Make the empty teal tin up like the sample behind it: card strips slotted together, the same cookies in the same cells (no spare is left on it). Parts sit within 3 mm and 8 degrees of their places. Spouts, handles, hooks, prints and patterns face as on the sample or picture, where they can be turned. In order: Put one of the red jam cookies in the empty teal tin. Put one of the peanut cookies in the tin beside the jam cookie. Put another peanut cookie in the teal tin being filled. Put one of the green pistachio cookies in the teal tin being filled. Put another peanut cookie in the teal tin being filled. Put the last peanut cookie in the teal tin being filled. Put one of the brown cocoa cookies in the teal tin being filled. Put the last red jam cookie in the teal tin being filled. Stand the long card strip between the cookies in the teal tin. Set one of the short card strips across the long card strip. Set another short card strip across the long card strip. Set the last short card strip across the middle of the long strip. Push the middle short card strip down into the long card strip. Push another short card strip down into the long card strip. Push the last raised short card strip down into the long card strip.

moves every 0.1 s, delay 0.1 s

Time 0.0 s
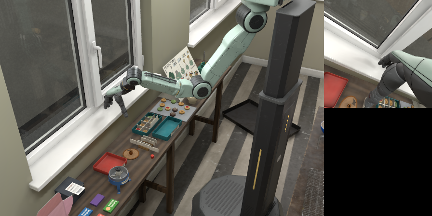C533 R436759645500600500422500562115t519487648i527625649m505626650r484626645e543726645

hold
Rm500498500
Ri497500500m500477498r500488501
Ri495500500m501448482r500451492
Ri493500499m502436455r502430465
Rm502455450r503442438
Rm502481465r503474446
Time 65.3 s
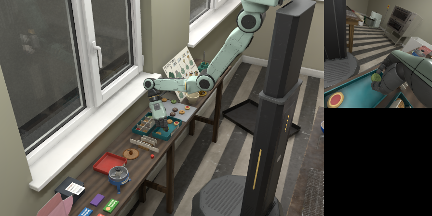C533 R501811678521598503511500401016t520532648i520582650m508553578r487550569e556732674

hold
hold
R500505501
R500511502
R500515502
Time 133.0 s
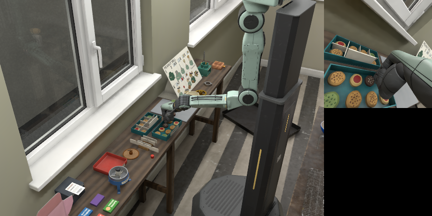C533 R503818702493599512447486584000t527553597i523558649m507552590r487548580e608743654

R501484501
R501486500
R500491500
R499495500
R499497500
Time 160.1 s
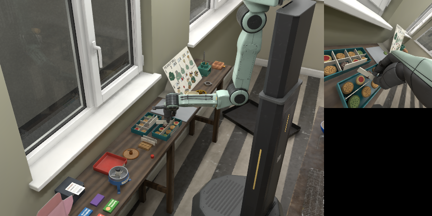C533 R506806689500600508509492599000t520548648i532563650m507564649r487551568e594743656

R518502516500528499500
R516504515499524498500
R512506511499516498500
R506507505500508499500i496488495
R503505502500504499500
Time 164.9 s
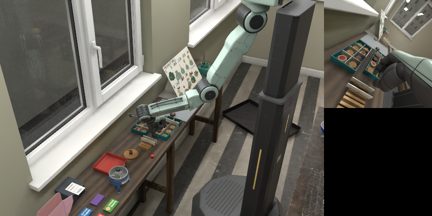C533 R485808662505600508553491585012t519541648i531572650m508572650r487548579e551731646

R498506497
R499504499
R499502500
R500502500
hold
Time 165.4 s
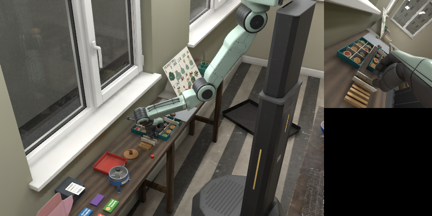C533 R483811659504600507553492585012t519541648i531572650m508572650r487548579e548729645

hold
hold
R501505501
R502510501
R502511501
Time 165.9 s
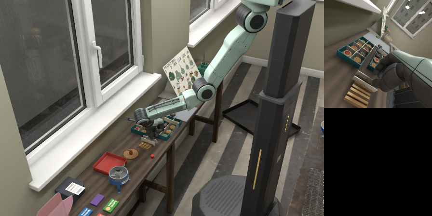C533 R484813660504600506553492585012t519541648i531572650m508572650r487548579e548729645

R501508500
R500505500500499500500
R500503500
R500502500
hold
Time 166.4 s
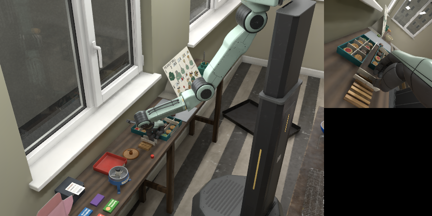C533 R484817660504600507552492585012t519541648i531572650m508572650r487548579e547728644

hold
Rt500499500m500499499
R499500498t500503500i500497500m500495499
R498500497t500504500i500496500m500495500
Ri500495500m500496500
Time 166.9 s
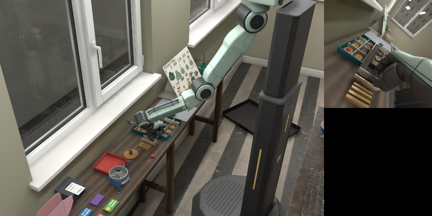C533 R484817659504600507552492585008t520543648i531570650m508569649r487548579e546728644

R500499499t500503500i500495500m500495500
R501492500t500503500i500495500m500495500
R501483501t500503500i500495500m500496500
R501474503t500503499i499498499m499499499
R504472508t501513495i498495497m499495497r500500498
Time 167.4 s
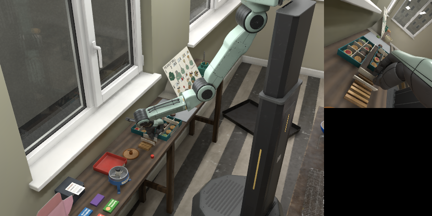C533 R483811659504600506552493585000t519545649i531564650m509564650r487548579e548729644

R511480521t503522491i497491496m499491495r500500496
R520492533t503523490i498490495m499490494
R529498533t503522491i498489495m499489494r500500496
R534501526r500500497
R531505518r500500497
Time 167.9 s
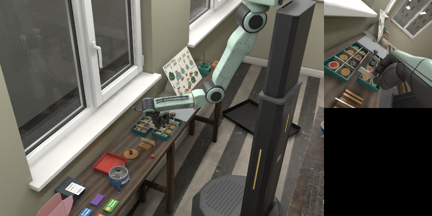C533 R494804672504600506552493585000t520548647i531564649m508563649r487548574e562736650

R524509512i497489496r500501497
R513510506
R505509502501501499500r500501497
R501506501
R500504500r500501498
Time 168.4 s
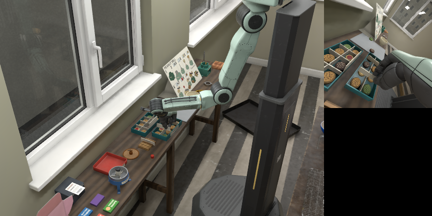C533 R503809676504600507552492585000t519548648i530564650m508563649r487550570e572740653

hold
Rr500502499
R500500500
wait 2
R499500500502499499500
R499501499504499499500
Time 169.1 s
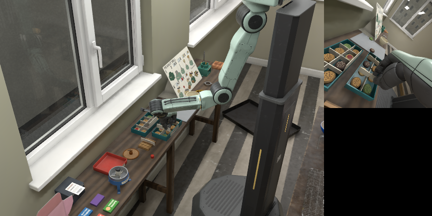C533 R503809676504600507552492585000t519548648i530564650m508563649r487552568e572740653

R499501499503500499500
R500502500
R500504501
R500506501
R500506500t502521492r500500499
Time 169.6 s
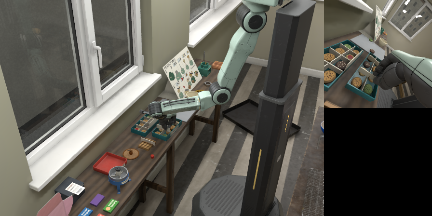C533 R502811676506599511552488585000t519548648i530564650m508563649r487552568e570739652

R500506500
R500506500
R500505500
R500503500
R500503500
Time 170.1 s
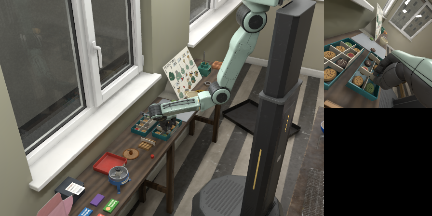C533 R502813676506599511552488585000t519548648i530563649m508563649r487552567e569739652

hold
hold
hold
Rt501511496i499495498m499494497
Rt499500500i500499500m500499500
Rt500499500i500501500m500501500
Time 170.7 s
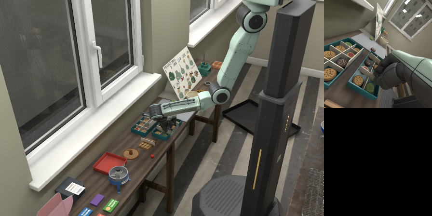C533 R502814676506599511552488585000t519548648i530563649m508564649r487552567e569739652

hold
Rt501500500i500501500m500501500
Rt500499500i500501500m500501500
Rt500496500i500505500m500505500
Rt500495500
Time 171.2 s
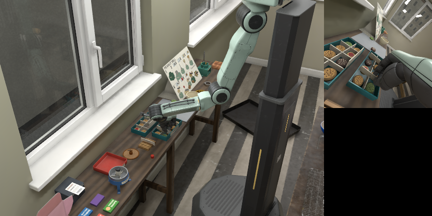C533 R502814676506599511552488585001t519545648i530565650m508566650r487552567e569739652

Ri500504500m500504500r500499502
Rt501499500i500502500m500502500r500498506
R498494499i501502500m500502500
R496482496t501500500r500499507
R488479487r500499506
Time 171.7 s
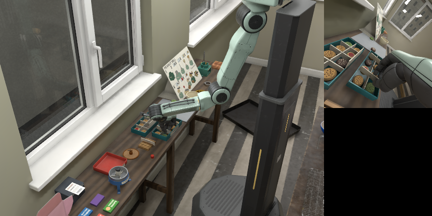C533 R502813676506599511552488585011t519541648i530571650m508571649r487550572e569739652

R477488475499500501500r500499506
R469497467498500501500
R466500464498500500500
R468501466498500500500
R474503472498500501500
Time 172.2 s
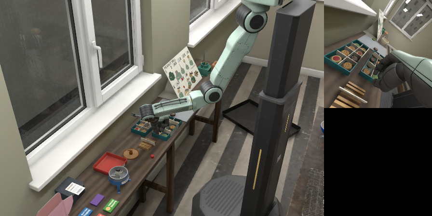C533 R489808663505599509552490585012t520541648i531572650m508572649r487549579e555733646

R483505481498500501500
R491507490
R497507497
R499505499
R499503500
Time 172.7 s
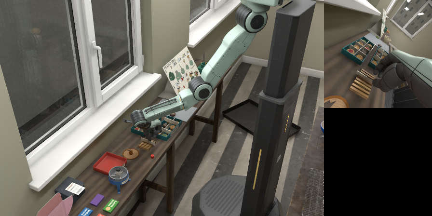C533 R480811654504600507552491585012t520541648i531572650m508572649r487549580e543726641

hold
hold
hold
R501506500
R501511500
R500511500
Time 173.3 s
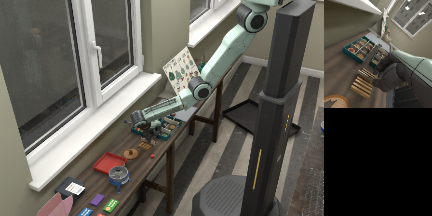C533 R480812654504600507552492585012t520541648i531572650m508572649r487549580e542725641

R499508500
R500505500
R500503500
hold
hold
